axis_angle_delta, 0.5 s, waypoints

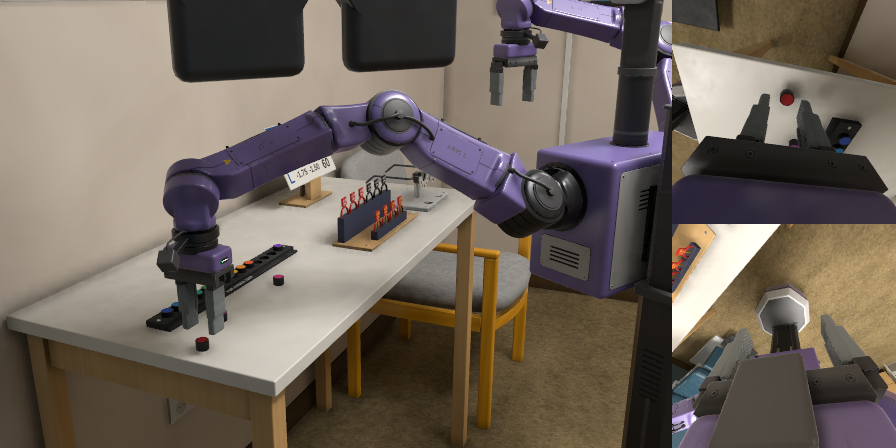R 416 -80 1094, 0 0 -100, 0 -100 0, 94. L 217 796 847, 0 0 -100, 87 50 0, 38. Base. Camera -726 1169 1309, 80 -53 -30, -56 -83 -2

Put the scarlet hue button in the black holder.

right position: 0.0 0.0 0.0
left position: 0.3 0.5 -2.3; gripper: 3.2
base: 0.0 0.0 0.0
